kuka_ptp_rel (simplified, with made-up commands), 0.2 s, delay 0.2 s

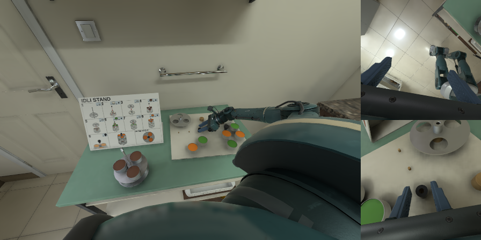R joints 39 72 -71 67 -33 40 -91, 482 -468 40, 52 48 -70, 68 -73 0, 38. L joints 22 135 0 107 138 -99 12, 278 401 502, 0 0 -100, 0 -100 0, 110. Torso joints 421. Base. Head -34 41. Camera 99 -48 597, 62 -42 -66, -56 -83 0

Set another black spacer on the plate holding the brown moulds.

R: PTP_REL {A1 -0.06, A2 -0.02, A3 0.05, A4 -0.03, A5 0.05, A6 0.04, A7 -0.10}
